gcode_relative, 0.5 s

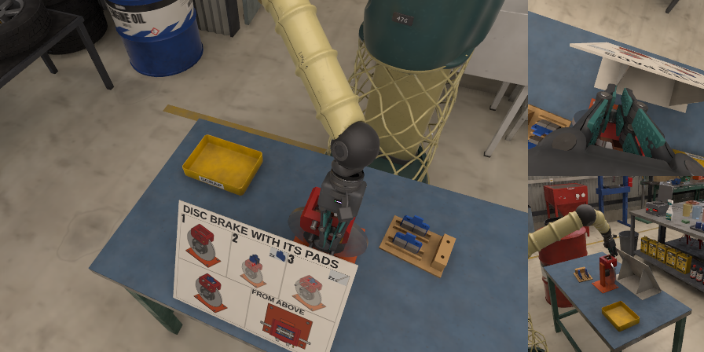R 865 142 240, 33 6 -94, 19 -98 1, 12. Base. Camera 1232 271 976, -46 -38 -80, -57 82 -6

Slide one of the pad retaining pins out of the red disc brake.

G91 G1 X15.9 Y2.6 Z0.9 A0.0 B0.0 C0.0 S0.4
